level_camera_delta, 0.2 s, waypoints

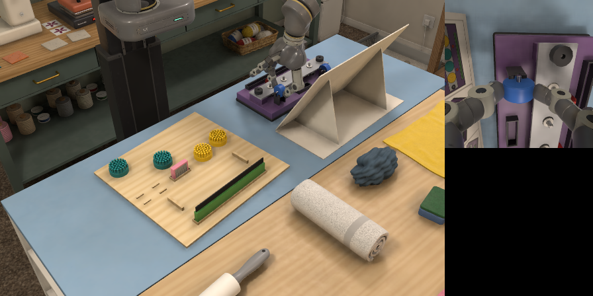R 152 852 1326, -15 98 12, -62 -19 76, 32, tips 0 -29 175, 30 103 173, 0 26 177, -30 95 176. Base. Camera 1808, -3 64 77, 100 4 0

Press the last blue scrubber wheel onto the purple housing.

R500507500501499499484t500527490i500505496m500461481r500501500 B501500500
